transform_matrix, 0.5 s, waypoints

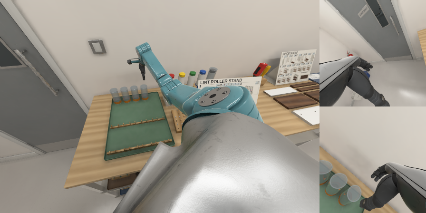R 548 -600 224, -1 1 -100, 68 -73 -1, 68, tips 15 5 124, 22 88 126, 4 88 125. L 458 335 529, 0 0 -100, -100 0 0, 96, tips 15 12 123, 21 -106 124, 4 -106 125. Base. Head -58 46. Camera 78 -68 619, 37 -59 -72, -85 -53 0
right matrix: 0.734 0.679 -0.005 0.548 0.679 -0.734 0.005 -0.600 0.000 -0.007 -1.000 0.224; gripper: 0.068; thumb: 0.015 0.005 0.124; index: 0.022 0.088 0.126; middle: 0.004 0.088 0.125
left matrix: 0.000 -1.000 0.000 0.458 -1.000 0.000 -0.001 0.335 0.001 0.000 -1.000 0.529; gripper: 0.096; thumb: 0.015 0.012 0.123; index: 0.021 -0.106 0.124; middle: 0.004 -0.106 0.125
base: 0.000 0.000 0.000
head: -1.015 0.799

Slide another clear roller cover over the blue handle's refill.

right matrix: 0.687 0.727 0.002 0.555 0.727 -0.687 0.001 -0.594 0.002 0.000 -1.000 0.130; gripper: 0.069; index: 0.021 0.088 0.126
left matrix: 0.000 -1.000 0.000 0.458 -1.000 0.000 -0.001 0.334 0.001 0.000 -1.000 0.529
